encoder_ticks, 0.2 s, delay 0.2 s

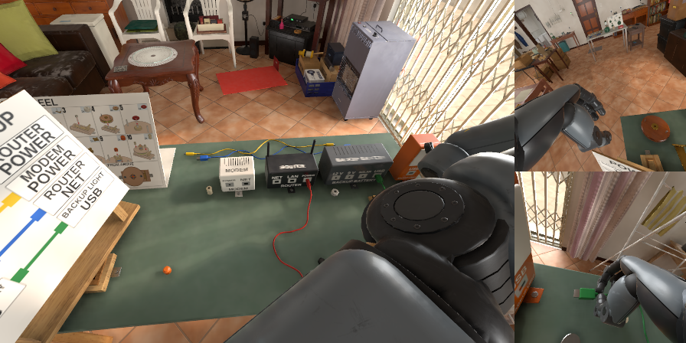R joints 55 127 -121 99 -104 46 -38, 103 -677 32, 14 -7 -99, -80 -59 -7, 0, tips 16 36 107, 24 49 109, 6 44 70, -13 41 62. L joints 116 108 -79 103 -99 111 -84, 459 402 498, 26 -13 -96, -18 -98 9, 30, tips 17 -23 123, 26 -70 124, 6 -70 124, -15 -70 121. Torso joints 663. Base. Head -35 50. Camera 113 -44 614, 53 -37 -77, -57 -82 0
2676,3490,672,3172,865,2573,1613,0,16,36,107,24,49,109,6,44,70,-13,41,62,3370,3274,1155,3224,923,3306,1088,30,17,-23,123,26,-70,124,6,-70,124,-15,-70,121,663,0,0,2048,1650,2618

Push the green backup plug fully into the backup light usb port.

2679,3482,673,3152,900,2582,1585,0,18,40,105,24,44,105,6,44,69,-13,41,62,3370,3273,1155,3224,923,3306,1088,31,17,-23,123,26,-70,124,6,-69,125,-15,-70,121,663,0,0,2048,1652,2616
